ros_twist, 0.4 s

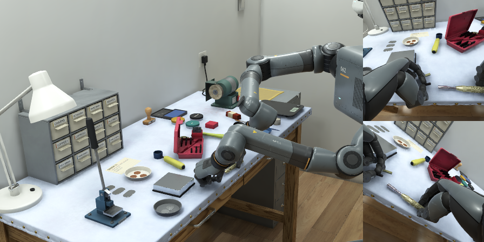R 553 -33 17, 3 3 -100, 67 -74 -1, 8, tips 16 31 124, 24 56 124, 6 56 124, -14 43 57. L 665 63 9, -30 -37 -88, -89 44 12, 0, tips 17 -37 107, 24 -52 109, 6 -44 68, -13 -41 60. Camera 1025 1454 760, -18 -92 -35, -98 20 -4

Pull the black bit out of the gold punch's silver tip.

right_twist: {linear: {x: 0.000, y: 0.000, z: 0.000}, angular: {x: 0.00, y: 0.00, z: 0.00}}
right_gripper: {position: 0.000}
right_thumb: {thumb_x: 0.000, thumb_y: 0.000, thumb_z: 0.000}
right_index: {index_x: 0.000, index_y: 0.000, index_z: 0.000}
right_middle: {middle_x: 0.000, middle_y: 0.000, middle_z: 0.000}
right_ring: {ring_x: 0.000, ring_y: 0.000, ring_z: 0.000}
left_twist: {linear: {x: 0.000, y: 0.000, z: 0.000}, angular: {x: 0.00, y: 0.00, z: 0.00}}
left_gripper: {position: 0.000}
left_thumb: {thumb_x: 0.001, thumb_y: -0.004, thumb_z: -0.001}
left_index: {index_x: 0.000, index_y: 0.005, index_z: -0.003}
left_middle: {middle_x: 0.000, middle_y: 0.000, middle_z: -0.005}
left_ring: {ring_x: 0.001, ring_y: -0.002, ring_z: -0.002}
